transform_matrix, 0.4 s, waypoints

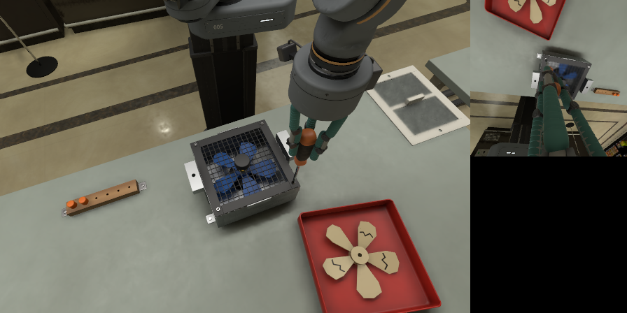R 556 93 250, 2 0 -100, 91 -41 1, 31. Base. Camera 807 -63 687, -50 4 -86, 15 99 -4
matrix: 0.411 0.911 0.015 0.556 0.911 -0.411 -0.001 0.093 0.005 0.014 -1.000 0.250; gripper: 0.031
base: 0.000 0.000 0.000

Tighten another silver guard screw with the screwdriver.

matrix: 0.980 0.200 0.007 0.556 0.200 -0.980 0.005 0.096 0.008 -0.003 -1.000 0.248; gripper: 0.021
